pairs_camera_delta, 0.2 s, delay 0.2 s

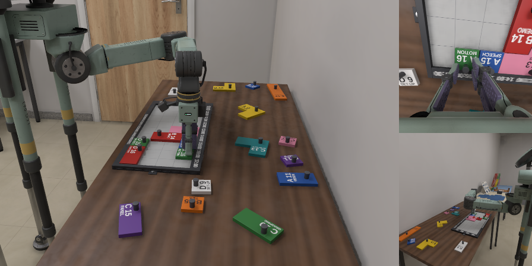R -31 39 998, -1 90 45, 2 -45 90, 28. Base. Camera 517, 1 -90 -44

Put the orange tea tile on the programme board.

position x=+0 y=-8 z=-4 rotation rx=-0.1 ry=+0.0 rz=+0.0 grip=+1 | base forward=+0 left=+0 turn_left=+0.0
